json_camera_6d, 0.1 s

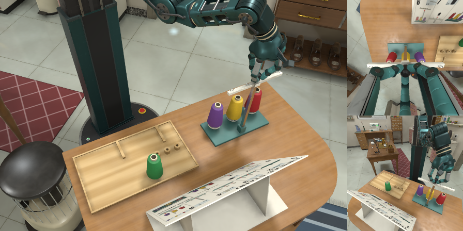R 263 -124 945, -1 62 78, -100 -6 4, 12, tips 0 -13 151, 12 7 151, -14 8 152. Camera 950, 1 -63 -77
{"arm": {"position": [0.263, -0.124, 0.945], "rotation": [-0.068, 0.781, -0.620, -0.998, -0.057, 0.038], "gripper": 0.012, "thumb": [0.000, -0.013, 0.151], "index": [0.012, 0.007, 0.151], "middle": [-0.014, 0.008, 0.152]}}

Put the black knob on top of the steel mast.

{"arm": {"position": [0.263, -0.121, 0.949], "rotation": [-0.069, 0.783, -0.618, -0.998, -0.062, 0.032], "gripper": 0.000, "thumb": [-0.001, 0.000, 0.144], "index": [-0.006, -0.001, 0.140], "middle": [0.006, -0.003, 0.139]}}
